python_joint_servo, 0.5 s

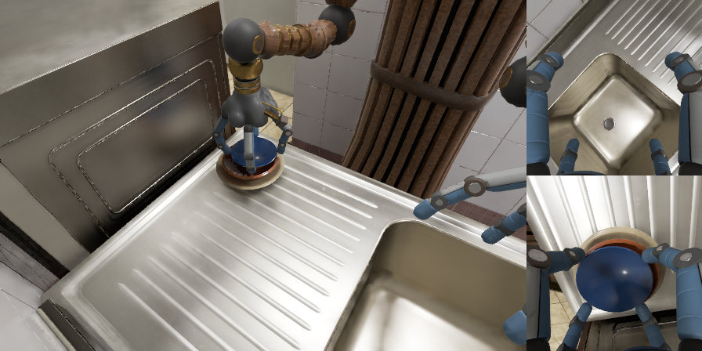R joints -5 -1 -3 110 0 -109 54, 514 -180 78, 0 0 -100, 69 -72 0, 121, tips 0 -73 179, 70 0 179, 0 69 179, -70 0 179. L joints 13 -1 13 128 24 -102 81, 574 356 242, 50 -20 -84, 5 -96 26, 195, tips 0 110 179, 110 0 179, 0 -110 179, -110 0 179. Torso joints 581. Camera 890 276 593, -46 -51 -73, -72 70 -4
right.servo_j([-0.084, -0.021, -0.054, 1.920, -0.001, -1.900, 0.948])
right.gripper.move(0.121)
right.move_thumb(0.000, -0.073, 0.179)
right.move_index(0.070, 0.000, 0.179)
right.move_middle(0.000, 0.069, 0.179)
right.move_ring(-0.070, 0.000, 0.179)
left.servo_j([0.233, -0.017, 0.220, 2.226, 0.427, -1.785, 1.417])
left.gripper.move(0.195)
left.move_thumb(0.000, 0.110, 0.179)
left.move_index(0.110, 0.000, 0.179)
left.move_middle(0.000, -0.110, 0.179)
left.move_ring(-0.110, 0.000, 0.179)
torso.move(0.581)

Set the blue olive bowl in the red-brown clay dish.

right.servo_j([-0.088, -0.006, -0.058, 2.018, 0.001, -1.987, 0.958])
right.gripper.move(0.169)
right.move_thumb(0.000, -0.097, 0.179)
right.move_index(0.096, 0.000, 0.179)
right.move_middle(0.000, 0.096, 0.179)
right.move_ring(-0.096, 0.000, 0.179)
